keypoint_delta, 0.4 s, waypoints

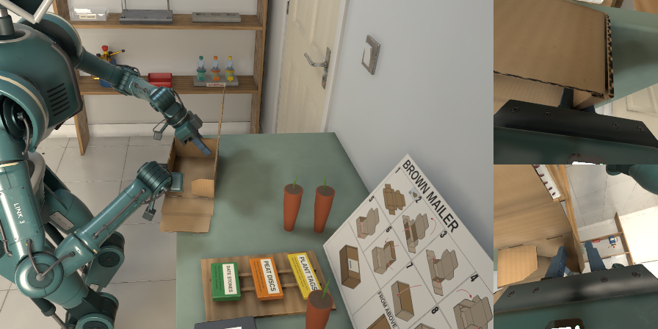R -185 728 979, -1 65 76, -100 0 -1, 36. L -89 732 1172, 62 79 -1, 0 1 100, 9. Base. Camera 1609, 3 55 83, 100 -5 0

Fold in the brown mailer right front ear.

R500499506464500500536500501 L500504500500500490500500509 B500500500
